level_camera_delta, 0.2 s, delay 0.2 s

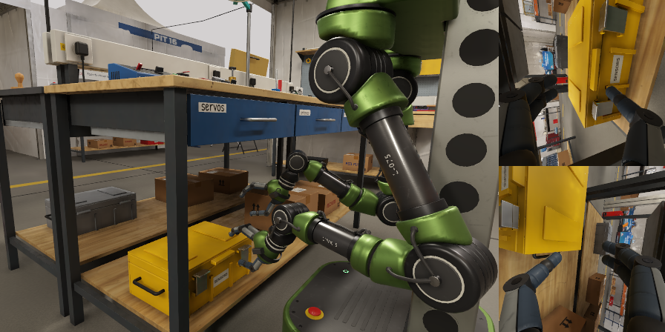R 6 316 1039, -87 46 17, -45 -89 9, 60, tips 0 -39 145, 12 38 147, -12 38 147. L -21 392 832, -66 34 66, 25 94 -24, 72, tips 0 45 146, 12 -44 147, -12 -44 147. Camera 585, 0 17 99, 100 -2 0

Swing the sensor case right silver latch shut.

R501500500500500500499t500500500i500500500m500500500 L499500498500500500501t500500500i500499500m500499500
